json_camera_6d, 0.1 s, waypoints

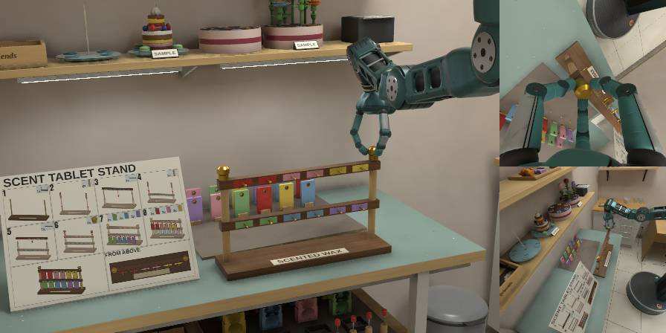R 313 -42 1579, -5 100 2, -70 -2 -71, 26, tips 0 -22 152, 19 11 153, -18 10 152. Base. Camera 667, -3 -96 -28
{"arm": {"position": [0.313, -0.042, 1.579], "rotation": [0.709, 0.047, -0.704, -0.703, -0.024, -0.710], "gripper": 0.026, "thumb": [0.000, -0.022, 0.152], "index": [0.019, 0.011, 0.153], "middle": [-0.018, 0.010, 0.152]}, "base": [0.000, 0.000, 0.000]}

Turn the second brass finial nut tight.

{"arm": {"position": [0.313, -0.042, 1.578], "rotation": [0.326, 0.121, -0.938, -0.932, -0.124, -0.340], "gripper": 0.011, "thumb": [0.000, -0.016, 0.150], "index": [0.010, 0.006, 0.149], "middle": [-0.011, 0.007, 0.149]}, "base": [0.000, 0.000, 0.001]}
